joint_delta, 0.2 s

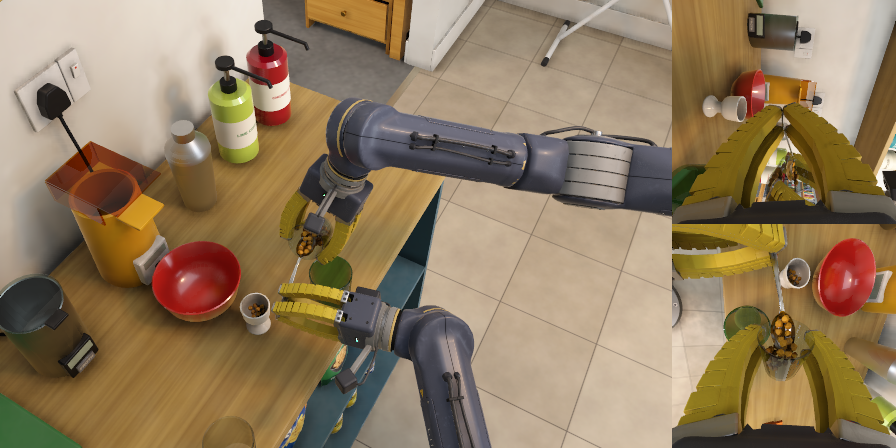R joints 75 -2 -43 46 79 -107 158, 829 16 147, 28 22 -94, 96 -5 28, 49. L joints 45 18 -52 92 127 76 148, 813 134 144, 98 17 -7, 3 18 98, 0. Camera 509 535 960, 29 -55 -78, -89 -46 0

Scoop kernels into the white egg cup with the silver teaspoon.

R500500500500500500500495 L495521505513512492504499
